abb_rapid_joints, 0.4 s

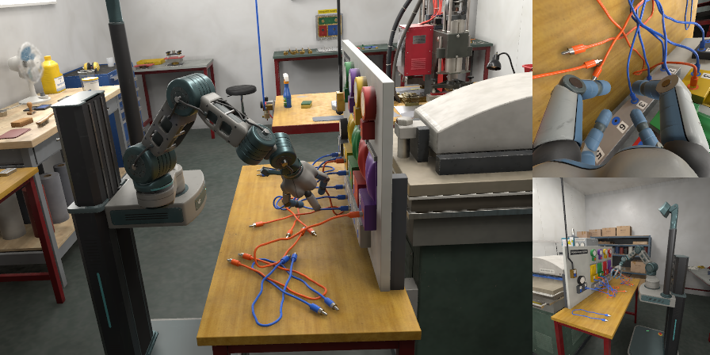R joints 81 -55 35 98 -52 35 -11, 536 -133 939, 28 59 -76, 87 19 46, 51, tips 0 -35 157, 35 0 157, 0 35 158, -36 0 158. Torso joints 580. Base. Camera 522 -1462 1522, -8 93 -36, 100 6 -7
MoveAbsJ [81.3,-54.8,35.0,97.7,-52.2,34.7,-10.6], vmax, fine, tool0;
g_MoveTo 51.2;
Set_thumb [0.0,-35.4,157.3];
Set_index [35.2,0.0,157.5];
Set_middle [0.0,34.9,157.8];
Set_ring [-35.7,0.0,157.6];
Set_torso [580.1];
Set_base [0.0,0.0,0.0];

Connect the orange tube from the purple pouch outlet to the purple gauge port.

MoveAbsJ [80.1,-50.1,49.9,86.6,-59.2,38.5,-19.0], vmax, fine, tool0;
g_MoveTo 50.4;
Set_thumb [0.0,-35.0,157.3];
Set_index [34.2,0.0,157.5];
Set_middle [0.0,34.3,157.8];
Set_ring [-35.4,0.0,157.5];
Set_torso [581.5];
Set_base [-0.1,0.0,0.0];
